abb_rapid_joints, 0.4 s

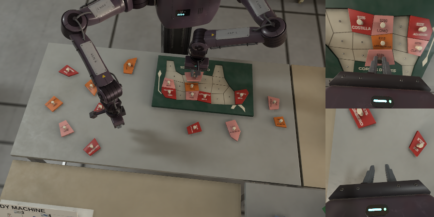R joints 105 61 -126 91 -67 7 15, 481 -389 77, -1 1 -100, -97 -25 1, 30. L joints 94 12 -113 124 -70 -10 4, 274 19 69, 1 0 -100, -28 -96 0, 12. Torso joints 741. Base. Camera 1060 -284 1345, -44 8 -90, 16 99 1
T_ROB_R: MoveAbsJ [104.7,60.7,-125.7,90.6,-67.1,7.2,14.7], vmax, fine, tool0;
T_ROB_R: g_MoveTo 30.4;
T_ROB_L: MoveAbsJ [94.0,11.8,-112.8,124.4,-69.7,-9.6,4.1], vmax, fine, tool0;
T_ROB_L: g_MoveTo 12.2;
Set_torso [740.8];
Set_base [0.0,0.0,0.0];

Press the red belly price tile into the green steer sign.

T_ROB_R: MoveAbsJ [95.9,53.6,-123.3,60.9,-65.8,16.5,7.0], vmax, fine, tool0;
T_ROB_L: MoveAbsJ [93.5,9.3,-113.1,124.6,-69.2,-10.1,6.7], vmax, fine, tool0;
T_ROB_L: g_MoveTo 0.4;
